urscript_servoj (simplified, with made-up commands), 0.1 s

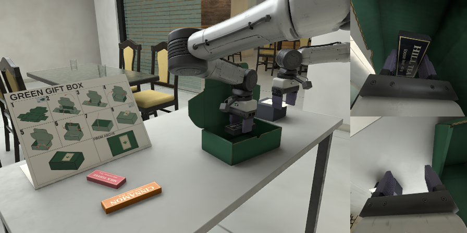R joints 63 34 -82 100 66 -86 61, 494 -136 136, 1 0 -100, -8 100 0, 70. L joints 73 24 -104 92 72 -70 -12, 491 78 87, 0 0 -100, 100 8 0, 50. Torso joints 414. Base. Camera -226 707 458, 84 -43 -33, -46 -89 -3
right: servoj([1.0917, 0.5965, -1.4392, 1.7508, 1.1514, -1.5003, 1.0608])
right: rq_move(66)
left: servoj([1.2684, 0.4202, -1.8156, 1.6143, 1.2630, -1.2293, -0.2084])
left: rq_move(119)
set_torso([0.414])
set_base([0.000, 0.000, 0.0000])

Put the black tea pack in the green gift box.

right: servoj([1.0920, 0.5956, -1.4391, 1.7499, 1.1516, -1.5003, 1.0606])
left: servoj([1.2031, 0.3987, -1.8266, 1.5355, 1.2220, -1.1723, -0.2309])
left: rq_move(122)
set_base([0.000, 0.000, -0.0002])
